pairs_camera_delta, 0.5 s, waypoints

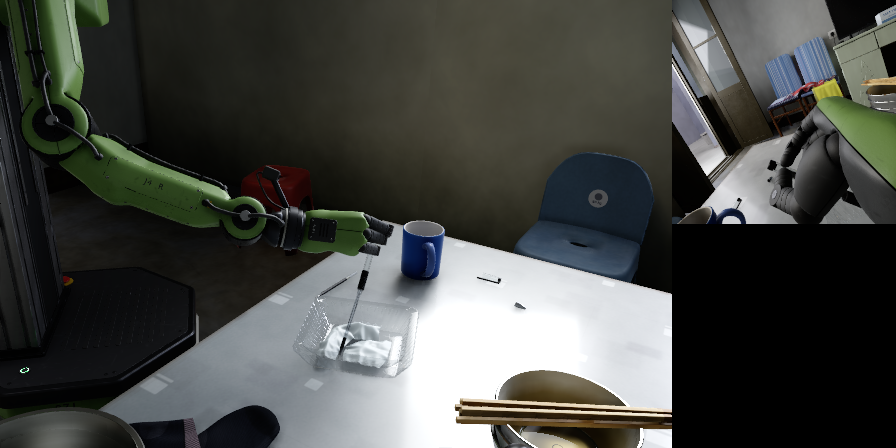R 71 17 919, 66 17 73, 74 2 -68, 0, tips 18 35 106, 19 54 108, 6 44 66, -10 41 59. Camera 973, 3 -92 -39

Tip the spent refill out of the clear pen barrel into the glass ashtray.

position x=+6 y=-29 z=+6 rotation rx=+2.9 ry=+0.1 rz=-0.4 thumb thumb_x=+0 thumb_y=+3 thumb_z=-1 index index_x=+1 index_y=-4 index_z=-2 middle middle_x=+0 middle_y=+0 middle_z=+0 ring ring_x=+0 ring_y=+0 ring_z=+0
